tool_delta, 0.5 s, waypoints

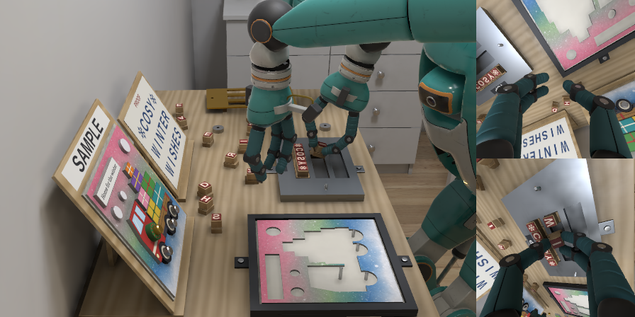R 159 506 961, -32 95 0, 89 31 -33, 13, tips 0 -15 145, 12 16 147, -12 13 145. L 45 454 781, -1 100 1, -58 0 -81, 21, tips 0 20 146, 12 -18 147, -12 -18 146. Base. Camera 1408, 0 49 87, 100 1 0

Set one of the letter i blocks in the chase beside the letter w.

R509495507486502505499t500500499i500495499m500503501 L500499500t500500500i500500500m500500500 B500500500
